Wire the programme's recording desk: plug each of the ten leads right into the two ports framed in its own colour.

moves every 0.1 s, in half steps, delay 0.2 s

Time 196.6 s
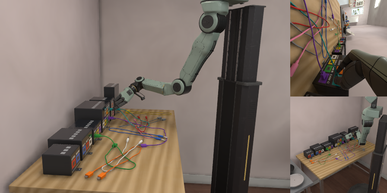C511 R449601650424565499495492400004t517541648i522572650m509554575r486552567e554558624

R489500503
R489500503
hold
hold
R489500503t508542480i508460479
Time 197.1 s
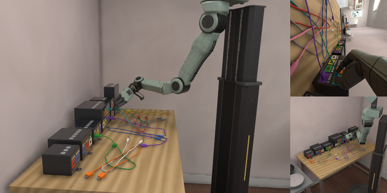C511 R448601650424565496498491400004t518541648i522572650m509554575r486552568e552557626

R487500501499502501500t508543478i508458477
R486500500499504501500
R484500501499504501500
R484500504499498501500
R486502509500494500500
R489502506
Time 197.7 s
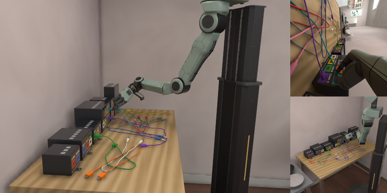C511 R448601650423564496497490401003t518541648i522573650m509554575r486552568e552557627

R487500501503502500500
hold
hold
hold
R492500503t507537483i507462481
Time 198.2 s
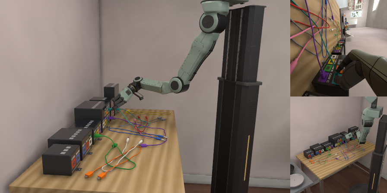C511 R447601650424565495498490400003t519542648i522573650m509554575r486552568e551556627

R496500501t506533486i506465484
R499500501t505530488i505468486
R501500501t505528489i505470488
R503500500t505527489i505472488
R506500500t505526490i503473489
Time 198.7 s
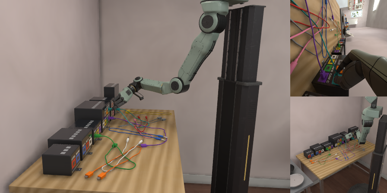C511 R447601650424565496498491400004t518541648i522573650m509554575r486552568e552557626

hold
Rt506522492i504477491r500500499
Rt506525491i505475490
hold
Rt504519494i503481493
Rt501506498i499493498
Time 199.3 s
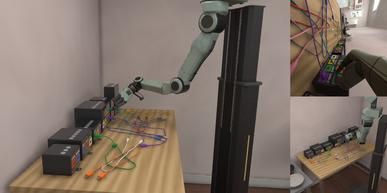C511 R448601650424564496498491400004t518541648i521573650m509554575r486552567e552557626

Rt499500500i498500500
Rt500499500i499501500
hold
Rt501499499i500500499
Rt500497499i499502499
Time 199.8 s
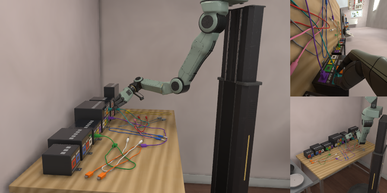C511 R448601650424564496498491400007t517539648i521576651m509554575r487552567e552557626

Rt501493500i499506499m500498503r500499504
Ri499507500m500499505r500497507
Ri499504500m500498509r500497509
R501496499t501498501i500500501m500499509r500498508
R513484499i500498500m499500507
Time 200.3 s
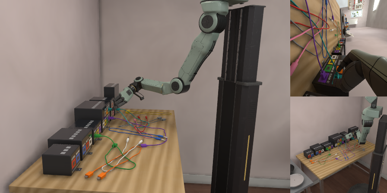C511 R448601650424564496498491400015t518533648i520581650m509552578r487550570e552557626

R527470493m499502504r500500503
R538458473500498500500m500501502
R541454448500496500500m500500502r500500501
R539454421500494503500m500500502
R537456401500492503500
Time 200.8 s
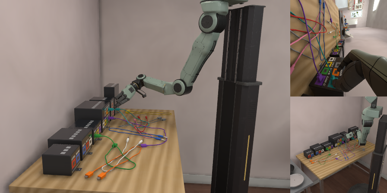C511 R453595648424565495498491400017t519531649i520581650m508553588r487548579e557560623

R534458392501492501500
R531460390501492501500
R531462390499490501500
R529464388499490501500
R528466387500492503500
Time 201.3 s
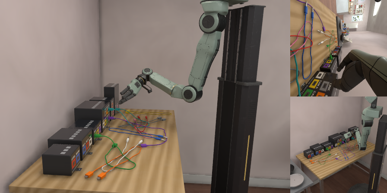C511 R464582622423564492504493400017t519531649i520581650m508552589r487548579e569567607

R528466387500492503500
R529466388500490503500
R528466390500490503500
R529464388499490501500
R528464390499490501500
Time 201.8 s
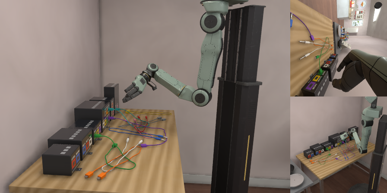C511 R473572587423563487512495401017t519531649i520581650m508552590r487548579e583569595

R525468395499492501500
R524470402500492503500
R520474418500492503500
R517480435499494501500
R511486452
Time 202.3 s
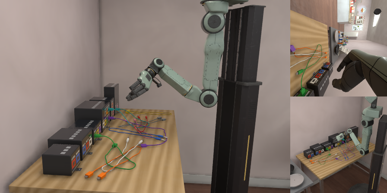C511 R480563561423562483518496402017t519531649i520581650m508552590r487548579e588569594

R507492467499496501500
R504496484
R501498496
hold
hold
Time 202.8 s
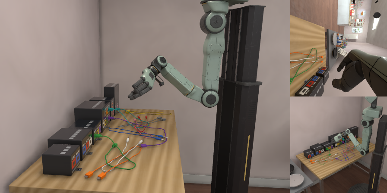C511 R483560549423561481522496402017t519531649i520581650m508552590r487548579e589569594

B499500500
B492500500
B478500500
B465500499
B458500499
B457500499
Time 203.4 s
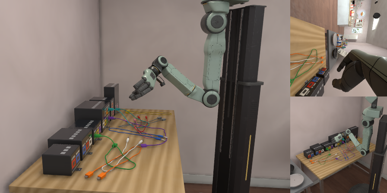C511 R486560550424562480522496403017t519531649i520581650m508552590r487548579e592569595

B463500499
B475500499
B489500500
hold
hold
